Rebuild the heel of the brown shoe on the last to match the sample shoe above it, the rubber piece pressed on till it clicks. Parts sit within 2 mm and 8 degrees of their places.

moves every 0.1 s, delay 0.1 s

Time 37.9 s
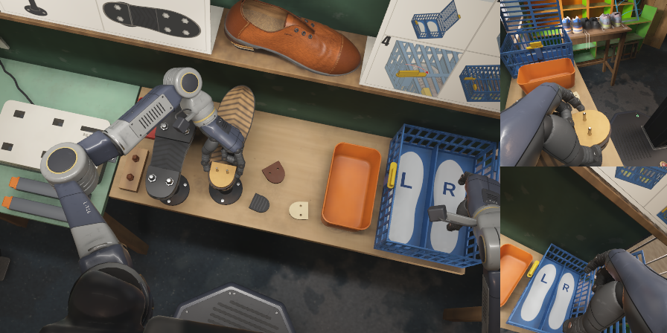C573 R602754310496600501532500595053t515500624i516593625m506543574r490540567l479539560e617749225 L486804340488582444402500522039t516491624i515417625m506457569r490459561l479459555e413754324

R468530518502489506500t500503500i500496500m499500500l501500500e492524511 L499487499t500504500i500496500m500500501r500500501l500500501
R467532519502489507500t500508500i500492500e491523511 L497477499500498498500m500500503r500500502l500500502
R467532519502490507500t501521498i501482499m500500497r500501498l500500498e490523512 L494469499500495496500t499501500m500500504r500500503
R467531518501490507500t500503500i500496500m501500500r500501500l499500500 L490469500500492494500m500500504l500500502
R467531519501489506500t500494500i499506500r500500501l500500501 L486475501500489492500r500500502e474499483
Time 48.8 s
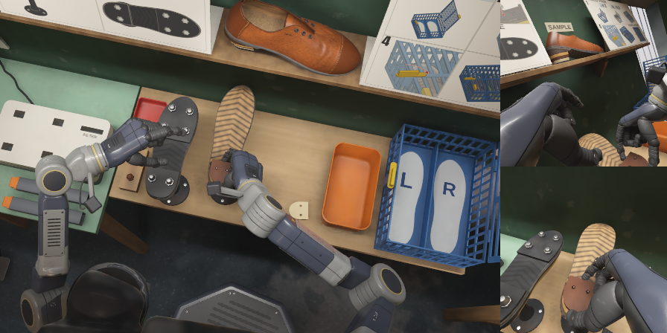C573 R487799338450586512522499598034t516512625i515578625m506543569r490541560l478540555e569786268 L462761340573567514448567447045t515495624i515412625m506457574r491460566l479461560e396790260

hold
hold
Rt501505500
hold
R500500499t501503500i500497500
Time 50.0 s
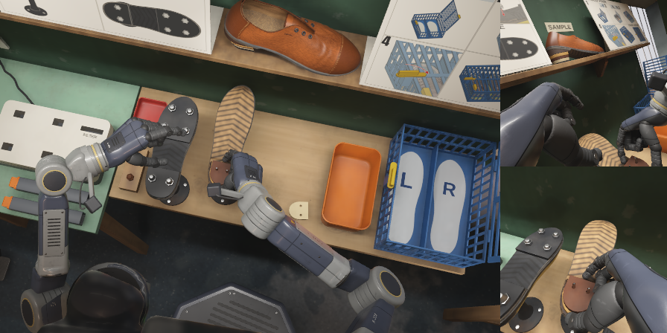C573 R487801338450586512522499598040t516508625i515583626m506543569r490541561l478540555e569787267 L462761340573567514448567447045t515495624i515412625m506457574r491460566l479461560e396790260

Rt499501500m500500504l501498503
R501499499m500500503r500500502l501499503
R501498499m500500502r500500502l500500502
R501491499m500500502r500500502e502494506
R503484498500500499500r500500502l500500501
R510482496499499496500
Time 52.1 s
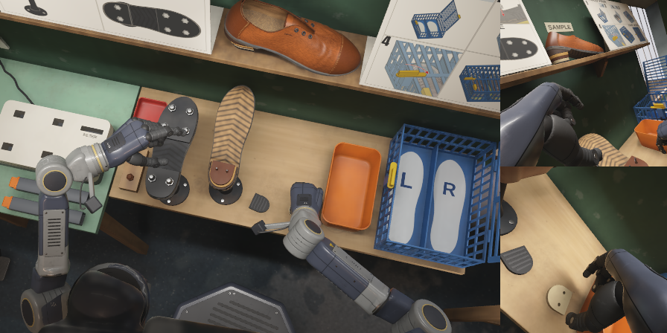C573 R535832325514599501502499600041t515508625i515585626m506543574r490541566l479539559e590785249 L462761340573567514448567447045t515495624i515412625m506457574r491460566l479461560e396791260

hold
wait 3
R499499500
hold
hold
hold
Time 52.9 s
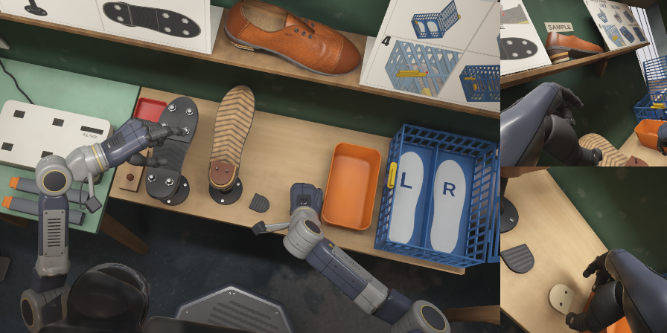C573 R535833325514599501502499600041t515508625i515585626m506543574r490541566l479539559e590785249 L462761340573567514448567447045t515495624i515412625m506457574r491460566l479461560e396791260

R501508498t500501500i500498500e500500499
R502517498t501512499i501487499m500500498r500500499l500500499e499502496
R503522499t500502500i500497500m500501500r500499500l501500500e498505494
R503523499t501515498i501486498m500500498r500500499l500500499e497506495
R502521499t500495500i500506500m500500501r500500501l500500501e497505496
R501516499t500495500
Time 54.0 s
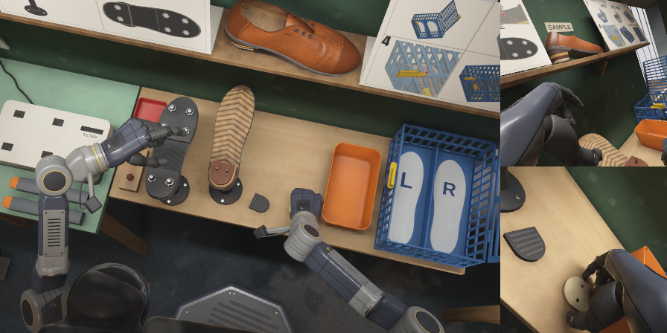C573 R536847325514599501502499600037t515511624i515583625m506543574r490540566l478539560e589788246 L462761340573567514448567447045t515495624i515412625m506457574r491460566l479461560e396791260

Rt500513500i500488500
Rt500504500i500498500
Rt500506500i500497500m500500498r500500498l501500498
Rm500500497r500500497l501500497
Rt500506500i500496500m500500497
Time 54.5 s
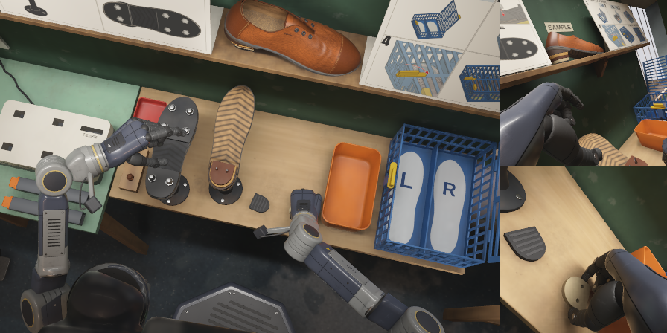C573 R536847325514599500502499600030t515515625i515577625m506543573r490540565l479539559e589788246 L462761340573567514448567447045t515495624i515412625m506457574r491460566l479461560e396791260

Rm500500497r500500497l500500498
Rt501506499i500496499m500500497l500501498
Rt501506499r500501498
R500500499t501506499
R500495499
R499490499501499500500i501496500
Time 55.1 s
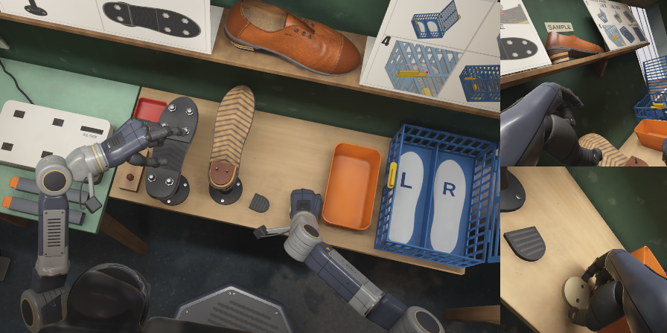C573 R536847325514599500502499600028t515517624i515576625m506543569r490541561l479540555e589788246 L462761340573567514448567447045t515495624i515412625m506457574r491460566l479461560e396791260

R498483500
R496478501500497500500
R492473503500493500500e506487513
R488470506500489500500e507483517
R484470508500486500500e506482520
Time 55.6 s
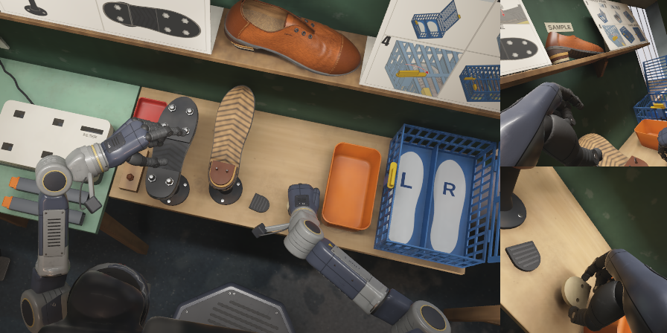C573 R533836326514599502494499600028t515517624i515577625m506543569r490541561l479540555e590785249 L462761340573567514448567447045t515495624i515412625m506457574r491460566l479461560e396790260

R482471510500484500500e505481521
R481471510500483500500e504479520
R482471510500482500500e503478520
R482472510500482501500e503478519
R482473510500483501500e501478519
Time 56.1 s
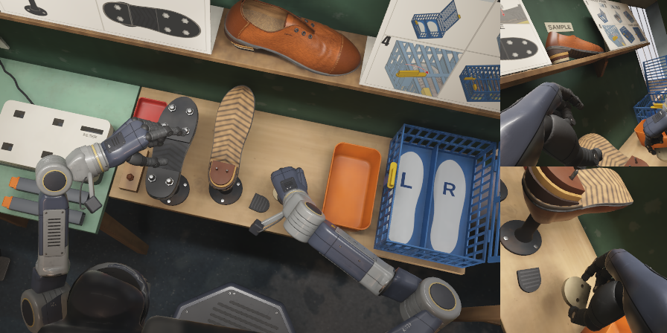C573 R523820332513599506463499593028t515517624i515577625m506543569r490541561l479540555e593774260 L462761340573567514448567447045t515495624i515412625m506457574r491460566l479461560e396790260

R482473510501483501500e499478518
R482474510501483500500
R483474510500483500500
R482473510500483501500
R482474510500483501500
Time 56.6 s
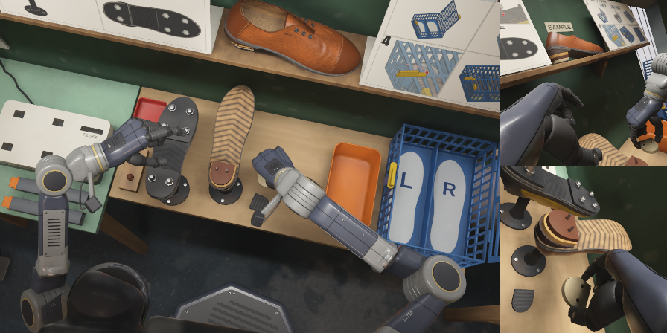C573 R513806338510599510435499576028t515517624i515577625m506543569r490541561l479540555e592762270 L462761340573567514448567447045t515495624i515412625m506457574r491460566l479461560e396791260

R481475510500483500500
R479477510500483500500
R477480509500483500500
R476483509500483500500e480489517
R474485509500483500500e477490517
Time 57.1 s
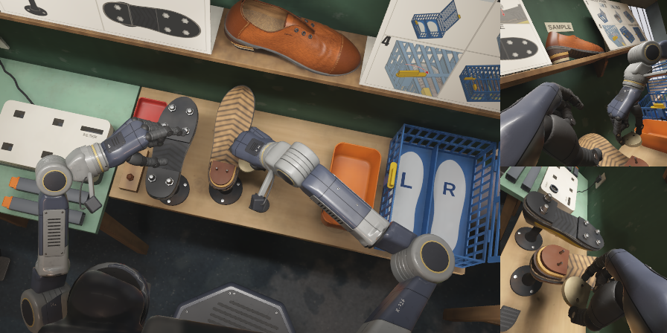C573 R501794345506599512414499552028t515517624i515577625m506543569r490541561l479540555e584754280 L462761340573567514448567447045t515495624i515412625m506457574r491460566l479461560e396791260

R474488508501484500500e475494516
R476491507501485501500e476495514
R480493505500488501500
R484494504500491500500
R488496502501493500500
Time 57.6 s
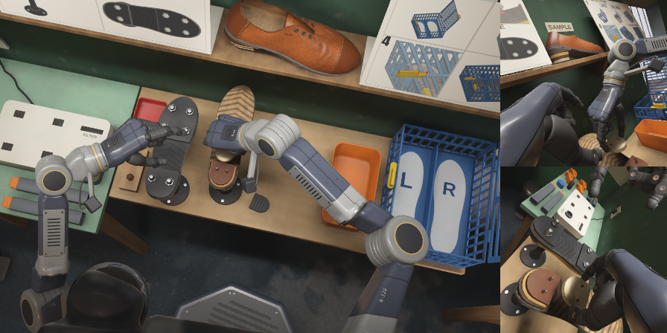C573 R488789349502599513404499527028t515517624i515577625m506543569r490541561l479540555e572750288 L462761340573567514448567447045t515495624i515412625m506457574r491460566l479461560e396791260

R493496501501496500500
R497498499500498500500
hold
hold
hold
hold
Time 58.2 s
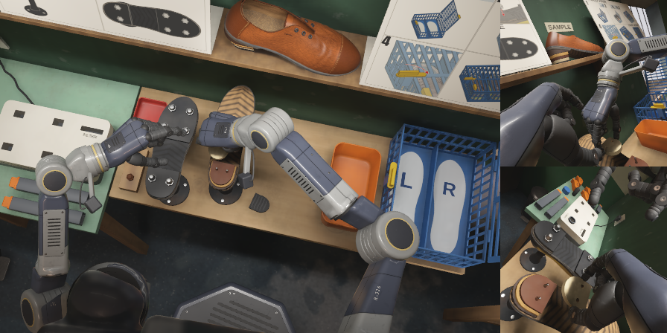C573 R485788350502599514402499521028t515517624i515577625m506543569r490541561l479540555e567749290 L462761340573567514448567447045t515495624i515412625m506457574r491460566l479461560e396791260

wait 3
R502500490
R503501481500500501500
R504505476
R503509476499500501500
R502512483
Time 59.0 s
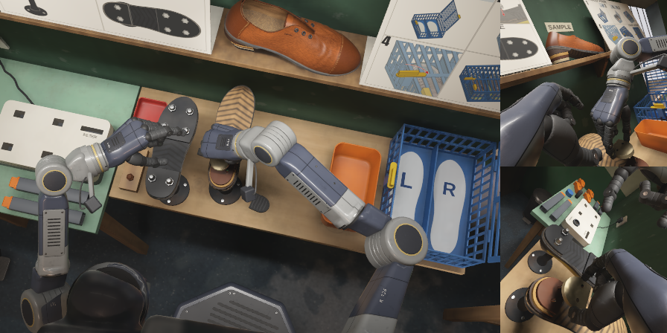C573 R486790342501599514402498521028t515517624i515577625m506543569r490541561l479540555e572751288 L462761340573567514448567447045t515495624i515412625m506457574r491460566l479461560e396791260

R501512490
R501509495e502503498
R501506498e502500499
hold
R501500498
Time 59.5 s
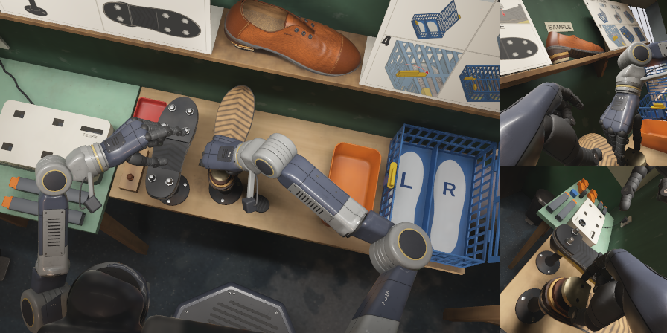C573 R486795339501599513402498521028t515517624i515577625m506543569r490541561l479540555e575754285 L462762340573567514448567447045t515495624i515412625m506457574r491460566l479461560e396791260

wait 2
R500500499
hold
R500501498
R500502498
R500503498
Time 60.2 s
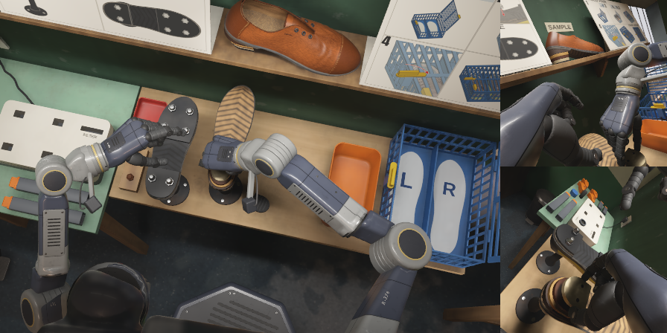C573 R486795339501599513402498521028t515517624i515577625m506543569r490541561l479540555e575755285 L462761340573567514448567447045t515495624i515412625m506457574r491460566l479461560e396791260

R501504499
hold
hold
R500499498
hold
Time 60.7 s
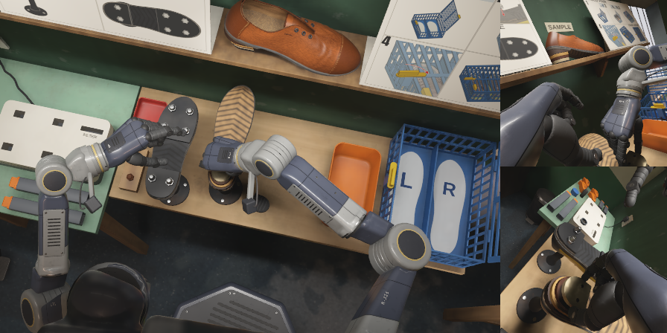C573 R486797339501599513402498521028t515517624i515577625m506543569r490541561l479540555e574756285 L462761340573567514448567447045t515495624i515412625m506457574r491460566l479461560e396791260

hold
hold
R501502499
R501505499
R500505498
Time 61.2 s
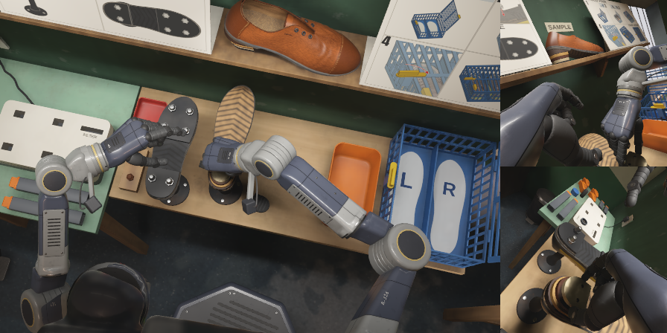C573 R486798339501599513402498521028t515517624i515577625m506543569r490541561l479540555e574756285 L462761340573567514448567447045t515495624i515412625m506457574r491460566l479461560e396791260

R500502498
hold
R501500499
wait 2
Rm500500499
Rt500501501i500500501
Rt500491502i500508502m500500501
Rt500483501i499521500m500500504r499500502l500500501
Rt501476499i500523498m500500506r500498503l500499502
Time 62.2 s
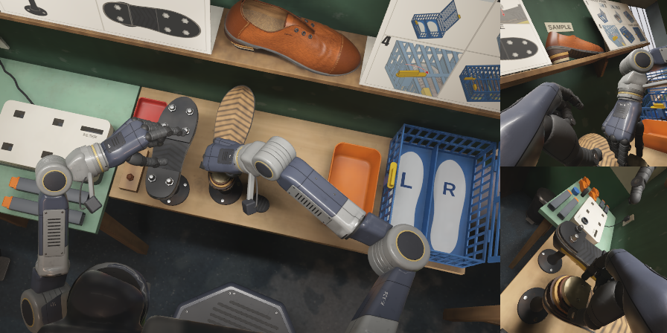C573 R486799339501599513402498521035t515513626i515582627m506543569r490541561l479540555e574757285 L462761340573567514448567447045t515495624i515412625m506457574r491460566l479461560e396791260

Ri500517498r500498503l500499504
R500499498t500486497i500510498r500499503
Ri500505499
hold
R501498499t500507501i500496501r500501501
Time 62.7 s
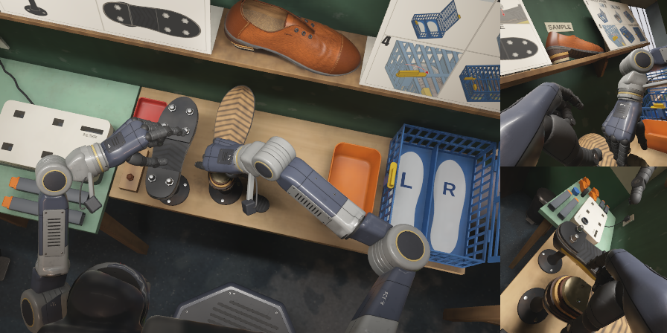C573 R486799339501599513402498521071t515488623i515605624m506543574r490539565l479539559e574757285 L462761340573567514448567447045t515495624i515412625m506457574r491460566l479461560e396791260

R501491499t500515501i500489501
R503484498499500500500t500516498i500488501
R511480497496501501500t500512494i500487495
R522481495493502502500t500508492i500488488
R536493493489503504500t500503495i500494493e520500489
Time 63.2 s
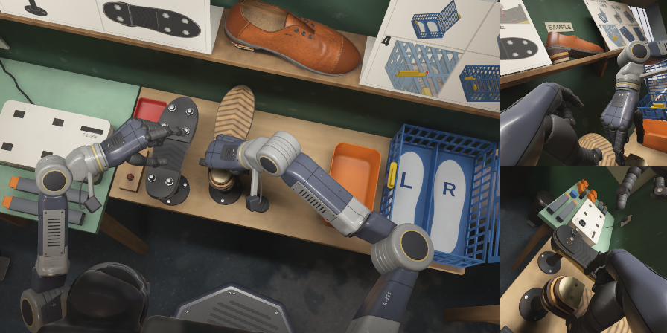C573 R489792338500600509403498522044t515507620i515588623m506543574r490540566l479539560e575755285 L462761340573567514448567447045t515495624i515412625m506457574r491460566l479461560e396791260

R547508492485505505500t500503493i500497493
R549520492483505506500t500506497i500496501m500500499r500500499
R543529493482505506500t500502496i500499497m500500501r499500500
R531540496482505506500r499500500
R519547498483504505500m500500501r500500501e491520496
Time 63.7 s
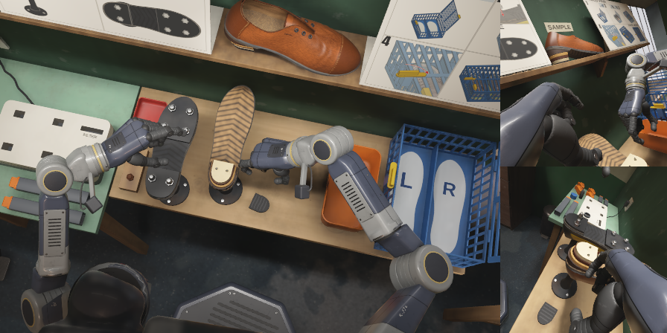C573 R512801334489597480405496532035t515513613i515581615m506543574r490540566l479539559e586761276 L462761340573567514448567447045t515495624i515412625m506457574r491460566l479461560e396791260

R510552499484504504500e484517501
R504553500485504504500e478516504
R496549499487504504500e473515508
R490542499490503503500
R490533497495502501500
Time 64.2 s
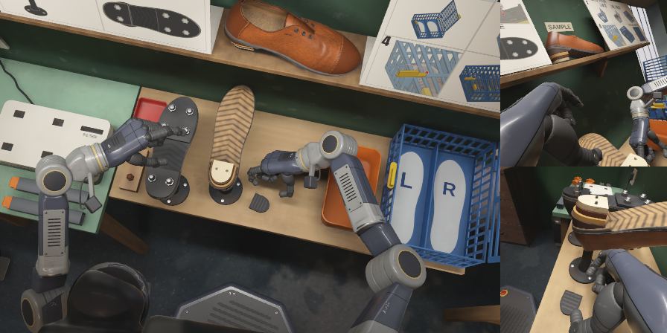C573 R514828333478586455408498540036t515512612i515583613m506543575r490540567l479539560e576771277 L462761340573567514448567447045t515495624i515412625m506457574r491460566l479461560e396791260

R493524494498501500500
R498512495
R500503498
hold
hold
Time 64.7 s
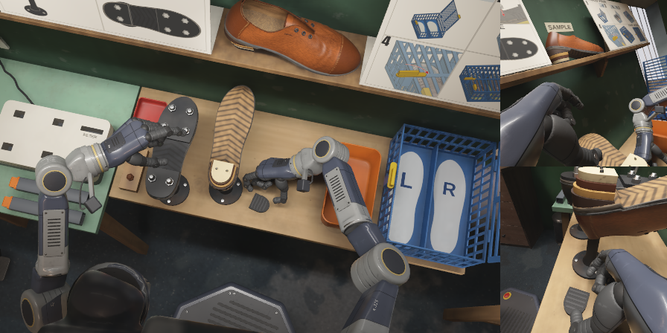C573 R511837332477585452409499541036t515512612i515583613m506543575r490540567l479539560e569775278 L462761340573567514448567447045t515495624i515412625m506457574r491460566l479461560e396791260

hold
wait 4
R499507497
R499516495
R498521494
R498521494
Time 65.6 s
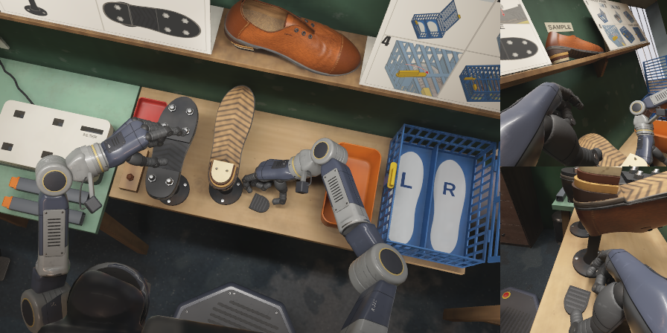C573 R511840331478585452409499541036t515512612i515583613m506543575r490540567l479539560e568776277 L462761340573567514448567447045t515495624i515412625m506457574r491460566l479461560e396791260

R498518494
R499515495
R500510496
R500505497
R500502498
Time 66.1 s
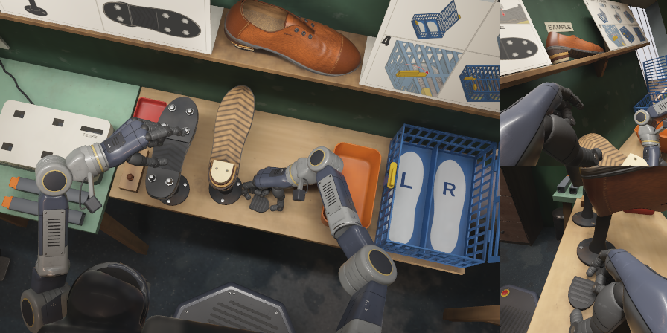C573 R510849329477585452409499541036t515512612i515583613m506543575r490540567l479539560e564779277 L462761340573567514448567447045t515495624i515412625m506457574r491460566l479461560e396791260

hold
Rt499500501
hold
Rt500504496i501495495
R500499496t501511494i502488494
R499498495t499503499i500497500m500500498r500500498l500500499
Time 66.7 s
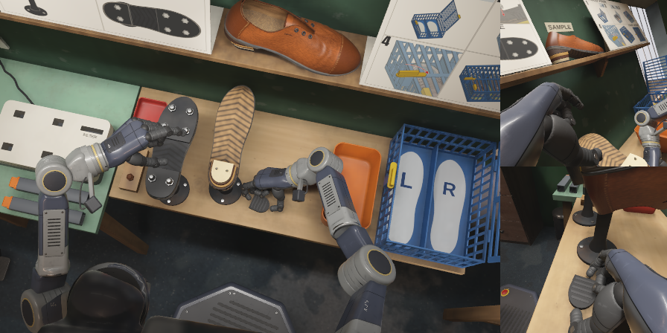C573 R510850329478585452409499541033t516513610i516579610m506543575r490540567l479539560e563779277 L462761340573567514448567447045t515495624i515412625m506457574r491460566l479461560e396791260

R500497496t499500500i499501501m500500497r500500497l500500498
Rt499500500i500499499m500500497l501500497
Rt501505497i501496497m500500497r500500497
Ri501496497r500501498l500501498
Rm500500498
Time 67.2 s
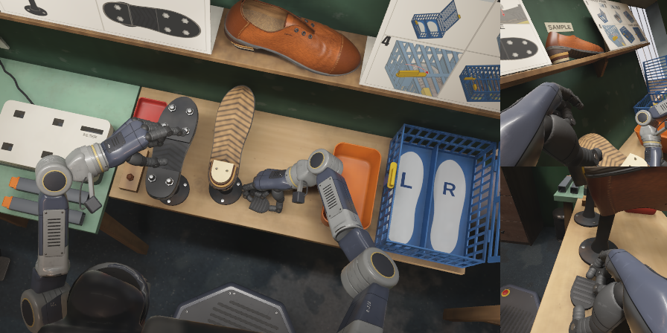C573 R509849328478585452409499541027t516517608i516576609m506544571r490540563l479539557e565780276 L462761340573567514448567447045t515495624i515412625m506457574r491460566l479461560e396791260

Rt500503499r500501499
hold
hold
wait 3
R501494500t500505499i501495499m500500499r500500499l501500499
R501488501500501500500m500500497r500501498l501500498e508495501
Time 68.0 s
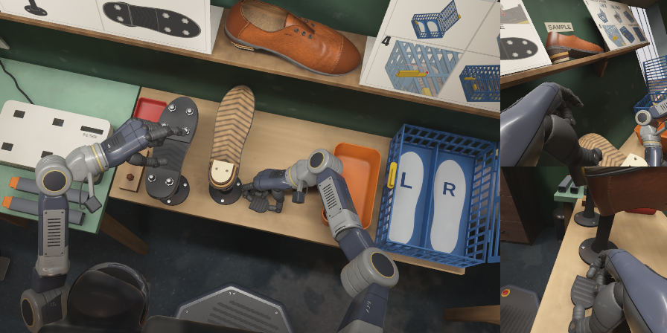C573 R509849328478585452409499541027t516518607i516576608m506544569r490541562l478540556e565780276 L462761340573567514448567447045t515495624i515412625m506457574r491460566l479461560e396791260

R502481502500502500500r500500497e513494499
R503477503500504500500m500500497l500501498e515495496
R503474503501508500500m500501498r499501498e520498491
R503473503500513500500e524500486
R502473502500516501500e525502482
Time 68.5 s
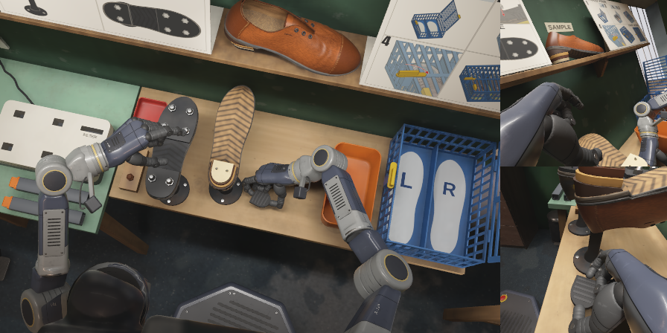C573 R510839330474585454412499547027t516518607i517576608m506544566r490541559l479541553e573778274 L462761340573567514448567447045t515495624i515412625m506457574r491460566l479461560e396791260

R501473501500518501500
R500473501500518501500
R499473502500518500500
R498474502500519500500
R498475502500519500500e516495488
